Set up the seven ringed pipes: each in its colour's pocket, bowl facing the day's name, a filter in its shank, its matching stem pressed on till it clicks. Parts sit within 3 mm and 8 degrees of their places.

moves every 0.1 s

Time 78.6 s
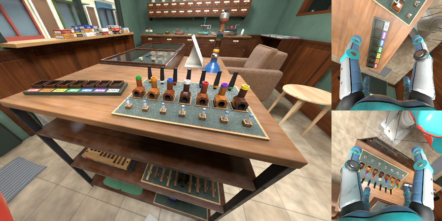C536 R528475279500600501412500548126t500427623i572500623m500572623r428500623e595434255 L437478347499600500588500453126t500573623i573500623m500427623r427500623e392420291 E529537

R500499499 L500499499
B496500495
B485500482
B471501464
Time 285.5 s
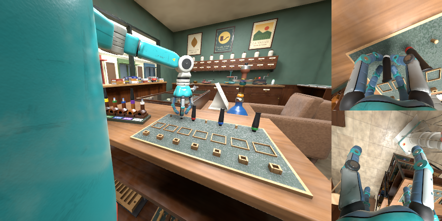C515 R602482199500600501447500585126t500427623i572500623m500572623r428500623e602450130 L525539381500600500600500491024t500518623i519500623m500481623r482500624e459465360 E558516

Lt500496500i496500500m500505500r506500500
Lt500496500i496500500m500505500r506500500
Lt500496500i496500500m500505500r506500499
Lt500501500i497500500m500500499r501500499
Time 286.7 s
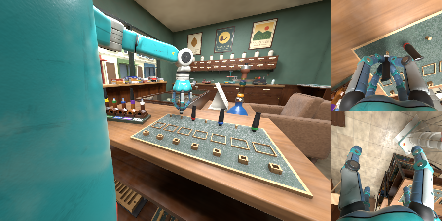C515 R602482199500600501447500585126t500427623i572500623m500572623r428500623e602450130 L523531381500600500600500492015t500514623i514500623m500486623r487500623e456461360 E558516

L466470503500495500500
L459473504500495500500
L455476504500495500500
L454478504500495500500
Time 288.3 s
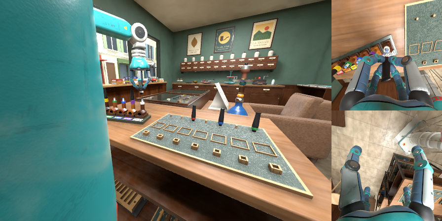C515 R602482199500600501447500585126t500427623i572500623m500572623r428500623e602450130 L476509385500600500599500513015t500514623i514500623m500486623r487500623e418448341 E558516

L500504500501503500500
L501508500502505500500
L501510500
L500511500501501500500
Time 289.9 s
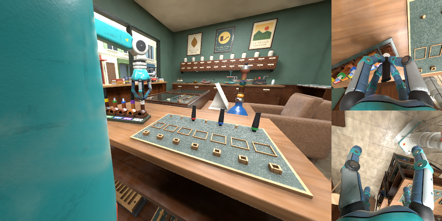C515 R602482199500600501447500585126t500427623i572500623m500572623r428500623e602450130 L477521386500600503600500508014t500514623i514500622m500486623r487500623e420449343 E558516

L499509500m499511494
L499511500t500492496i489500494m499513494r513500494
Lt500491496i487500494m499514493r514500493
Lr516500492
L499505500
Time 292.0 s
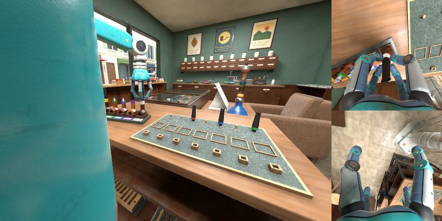C515 R602482199500600501447500585126t500427623i572500623m500572623r428500623e602450130 L477521385500600502600500508024t500519623i519500623m500482623r483500624e420449343 E558516

L499498499m500499500
L499489499m500499500
L499478500
L499467500i501500500e495501497
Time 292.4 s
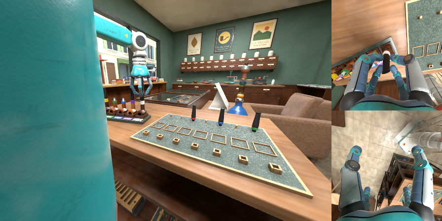C515 R602482199500600501447500585126t500427623i572500623m500572623r428500623e602450130 L476515385500600502600500508025t500519623i519500623m500481623r480500624e419448342 E558516

L502462499t500502500i502500500m500498500r498500499
L515469495500501500500
L529481491500502500500
L541492488500503500500r499500500
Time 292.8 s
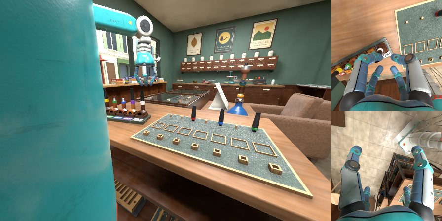C515 R602482199500600501447500585126t500427623i572500623m500572623r428500623e602450130 L485504383500600503600499506028t500521623i521500623m500479623r479500623e421449344 E558516

L547501486499503500500
L550507485499503500500
L550509485500503500500
L549509485500502500500
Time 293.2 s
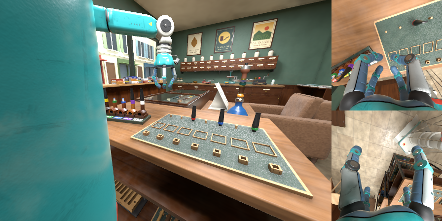C515 R602482199500600501447500585126t500427623i572500623m500572623r428500623e602450130 L507508377500600502600500502029t500521623i521500623m500479623r479500623e435452352 E558516

L549509486500502500500
L550509485499503500500
L550509485499503500500e546507510
L549509485500503499500e546504506
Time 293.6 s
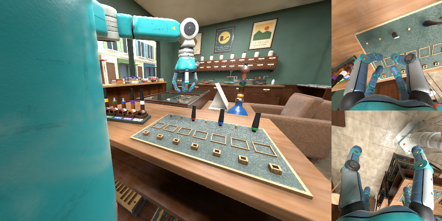C515 R602482199500600501447500585126t500427623i572500623m500572623r428500623e602450130 L528512371499600501600501498029t500521623i521500623m500479623r479500623e454456358 E558516

L549510485500503499500e545506503
L549510485500503500500e549511501
L550510486500503500500e549510497
L549511486e548511494
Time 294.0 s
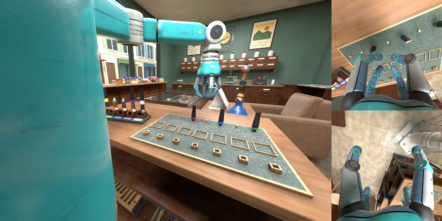C515 R602482199500600501447500585126t500427623i572500623m500572623r428500623e602450130 L550517364499600500600501494029t500521623i521500623m500479623r479500623e475458359 E558516

L545512486500502499500e544512492
L535512489500502499500
L522512493500502500500
L510507496
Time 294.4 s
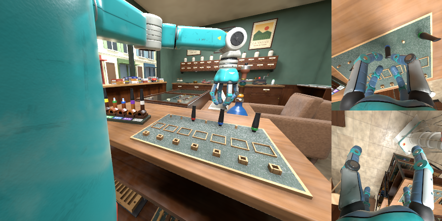C515 R602482199500600501447500585126t500427623i572500623m500572623r428500623e602450130 L563523360499600500600501491029t500521623i521500623m500479623r479500623e491464355 E558516

hold
hold
L499498500
L500499500
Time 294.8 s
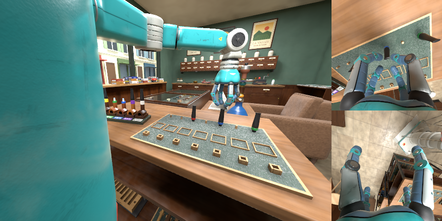C515 R602482199500600501447500585126t500427623i572500623m500572623r428500623e602450130 L564523360500600500600500491029t500521623i521500623m500479623r479500623e492464355 E558516

L500505500
L499512499
L499519499
L499523500
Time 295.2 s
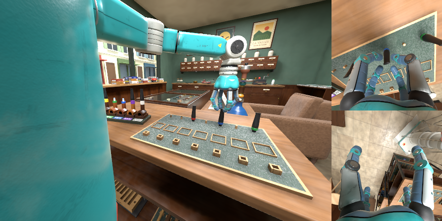C515 R602482199500600501447500585126t500427623i572500623m500572623r428500623e602450130 L564530360500600500600500491029t500521623i521500623m500479623r479500623e492466355 E558516

L500523500
L499521500
L499516500
L499510500
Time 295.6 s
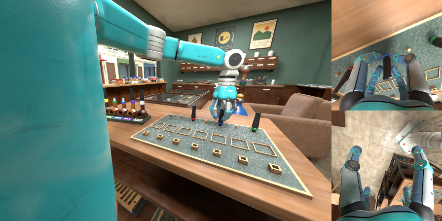C515 R602482199500600501447500585126t500427623i572500623m500572623r428500623e602450130 L564538361500600500600500491029t500521623i521500623m500479623r479500623e493471355 E558516

L500504499
hold
hold
L499498500t500496500i497500500m500505500r503500500
Lt500495500i496500500r504500500
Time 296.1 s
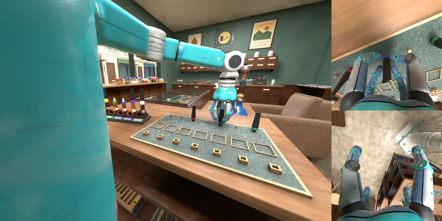C515 R602482199500600501447500585126t500427623i572500623m500572623r428500623e602450130 L564539360500600500600500491027t500520623i521500623m500480623r479500623e493472355 E558516

Lt500495500i496500500m500506500r504500500
Lt500495500i496500500m500506500r504500500
Lt500495500i496500500m500506500r504500500
Lt500499500i496500500m500502499r504500500
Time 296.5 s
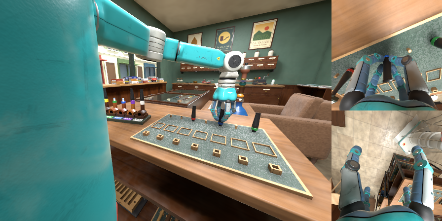C515 R602482199500600501447500585126t500427623i572500623m500572623r428500623e602450130 L564539360500600500600500491017t500515624i516500623m500485624r483500623e493472355 E558516

Lt500501500i495500500m500501499r505500500
Li495500500r499500500
Lt500497499i499500500m500504499r502500499
Lt500493497i494500496m500510496r508500496
